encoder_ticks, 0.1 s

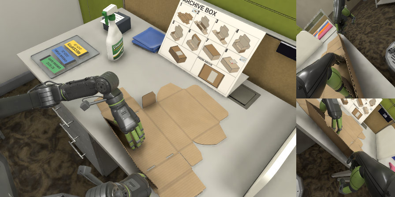R joints 56 55 -51 139 56 -94 57, 372 -171 35, -8 -2 -100, 97 24 -8, 34, tips 15 13 112, 16 80 113, 6 43 75, -10 41 66, -21 39 60. L joints 55 23 -43 94 76 -87 -32, 471 34 14, 1 -1 -100, -8 100 -1, 96, tips 15 24 116, 21 -103 125, 4 -105 123, -12 -103 121, -28 -101 104. Torso joints 230. Base. Camera 273 -398 781, 37 54 -76, 83 -56 1
2681,2671,1463,3631,2680,980,2693,34,15,13,112,16,80,113,6,43,75,-10,41,66,-21,39,60,2670,2306,1554,3122,2916,1060,1685,96,15,24,116,21,-103,125,4,-105,123,-12,-103,121,-28,-101,104,230,0,0,2048

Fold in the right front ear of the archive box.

2706,2662,1477,3570,2700,989,2650,39,15,10,115,15,86,117,6,43,75,-10,41,66,-21,39,60,2669,2302,1540,3113,2906,1052,1685,96,15,17,119,21,-99,126,4,-105,125,-12,-102,121,-28,-102,104,230,0,0,2048
